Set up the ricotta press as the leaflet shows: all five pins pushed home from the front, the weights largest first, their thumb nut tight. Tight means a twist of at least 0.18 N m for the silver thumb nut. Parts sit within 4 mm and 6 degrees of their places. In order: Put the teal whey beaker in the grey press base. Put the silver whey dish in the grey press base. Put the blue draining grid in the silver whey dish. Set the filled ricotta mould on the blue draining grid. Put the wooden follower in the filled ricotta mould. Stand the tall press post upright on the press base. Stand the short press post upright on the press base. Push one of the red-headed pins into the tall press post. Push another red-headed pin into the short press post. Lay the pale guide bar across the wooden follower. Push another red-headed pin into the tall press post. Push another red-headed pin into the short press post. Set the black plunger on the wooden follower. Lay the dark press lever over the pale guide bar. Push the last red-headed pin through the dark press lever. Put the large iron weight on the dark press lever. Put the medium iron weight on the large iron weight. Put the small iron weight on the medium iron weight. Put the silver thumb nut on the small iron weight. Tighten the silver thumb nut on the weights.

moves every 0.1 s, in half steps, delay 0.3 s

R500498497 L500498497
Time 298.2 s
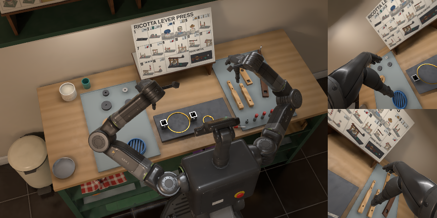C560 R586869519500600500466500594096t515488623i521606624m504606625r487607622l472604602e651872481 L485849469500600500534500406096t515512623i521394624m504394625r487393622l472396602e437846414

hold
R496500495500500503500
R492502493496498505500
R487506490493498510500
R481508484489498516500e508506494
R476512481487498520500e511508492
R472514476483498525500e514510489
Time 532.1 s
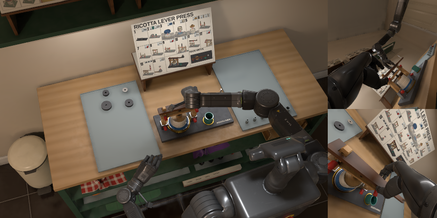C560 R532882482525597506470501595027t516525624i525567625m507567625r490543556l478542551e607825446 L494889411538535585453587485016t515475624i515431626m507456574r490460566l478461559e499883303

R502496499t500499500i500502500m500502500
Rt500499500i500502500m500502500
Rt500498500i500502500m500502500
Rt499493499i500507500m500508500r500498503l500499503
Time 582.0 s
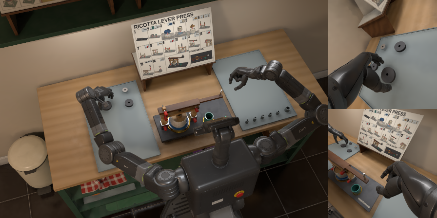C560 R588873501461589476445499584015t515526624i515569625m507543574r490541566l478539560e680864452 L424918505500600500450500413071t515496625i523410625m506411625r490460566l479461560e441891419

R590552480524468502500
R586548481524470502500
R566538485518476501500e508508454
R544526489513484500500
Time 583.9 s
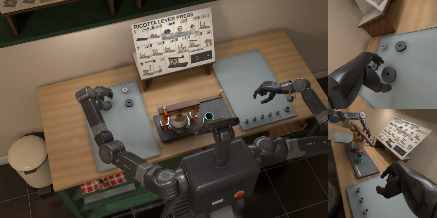C560 R621893494465593488418475551015t515526624i515569625m507543574r490541566l478539560e690864420 L423919505500600500450500413071t515496625i523410625m506411625r490460566l479461560e441890420

R499500498e502480499 L499502498e509482498
R500498497e503468498 L499498498e513470498
Re503464500 Le516466498
Re503464500 Le516464498
R499498498e503466500 L500500497e514464499
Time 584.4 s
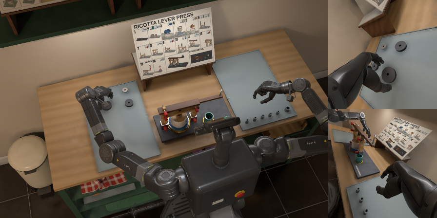C560 R621893495464593488418475551015t515526624i515569625m507543574r490541566l478539560e690862420 L423919505500600500450500413071t515496625i523410625m506411625r490460566l479461560e442889419

Re501472502 L500498497e513470500
R499496498 L499496498e509480498
L499498498e504492502
hold
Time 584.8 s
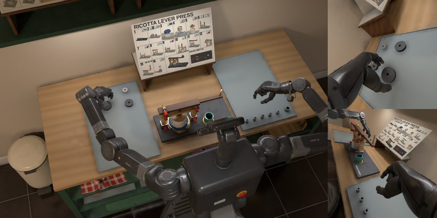C560 R621893494464593488418475551015t515526624i515569625m507543574r490541566l478539560e691855420 L423919505500600500450500413071t515496625i523410625m506411625r490460566l479461560e445882419

hold
hold
L498504497
L499512496
L499522496
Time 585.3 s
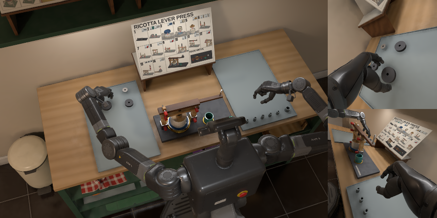C560 R621893495465593488418475551015t515526624i515569625m507543574r490541566l478539560e691853420 L423919505500600500450500413071t515496625i523410625m506411625r490460566l479461560e446879420

L500526497
L499522498
L499516498501500502500
L499506498
